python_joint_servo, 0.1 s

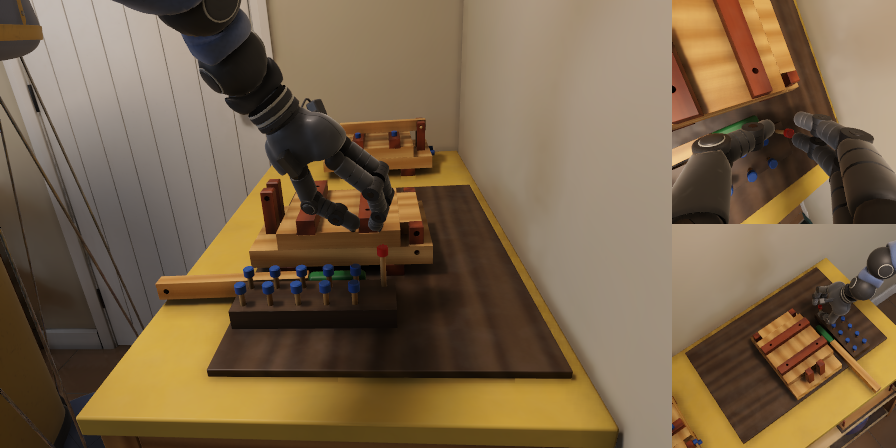R joints 62 70 -93 114 -31 -35 150, 722 -403 148, 55 8 -83, 69 -61 39, 24, tips 0 -24 177, 15 22 178, -15 22 178. Torso joints 924. Base. Camera 606 -979 394, 12 91 -40, 98 -17 -8
arm.servo_j([1.084, 1.215, -1.629, 1.996, -0.549, -0.607, 2.620])
arm.gripper.move(0.024)
arm.move_thumb(0.000, -0.024, 0.177)
arm.move_index(0.015, 0.022, 0.178)
arm.move_middle(-0.015, 0.022, 0.178)
torso.move(0.924)
base.move(0.000, 0.000, 0.000)

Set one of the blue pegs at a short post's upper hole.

arm.servo_j([0.953, 1.338, -1.652, 2.088, -0.185, -0.562, 2.408])
arm.move_thumb(0.000, -0.025, 0.176)
arm.move_index(0.015, 0.023, 0.178)
base.move(0.000, 0.000, 0.001)
